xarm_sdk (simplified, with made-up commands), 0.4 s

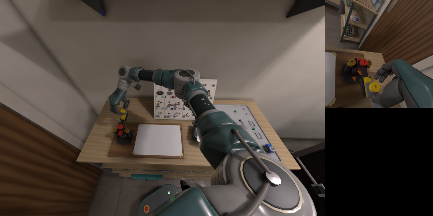R 599 -25 183, -1 3 -100, -33 94 3, 30, tips 15 25 124, 24 69 125, 6 70 125, -10 40 66, -21 39 60. Base. Head -29 50. Camera 124 -39 692, 56 -31 -77, -49 -87 0
arm.set_servo_cartesian([599.3, -25.5, 182.8, 178.3, 0.1, -160.6])
arm.set_gripper_position(266)
arm.move_thumb(15.2, 24.6, 124.4)
arm.move_index(24.3, 69.3, 125.3)
arm.move_middle(6.3, 69.9, 124.8)
arm.move_ring(-9.7, 40.0, 66.3)
arm.move_little(-21.4, 39.4, 59.9)
base.move(0.0, 0.0, 0.0)
head.move(-29.1, 49.9)

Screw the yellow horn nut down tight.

arm.set_servo_cartesian([598.6, -27.9, 182.8, 179.2, -0.1, -159.3])
arm.set_gripper_position(268)
arm.move_thumb(15.0, 24.4, 124.4)
arm.move_index(24.3, 68.8, 125.2)
arm.move_ring(-9.7, 40.0, 65.9)
arm.move_little(-21.3, 39.4, 60.0)
base.move(0.1, 0.1, 0.0)
head.move(-29.0, 50.0)
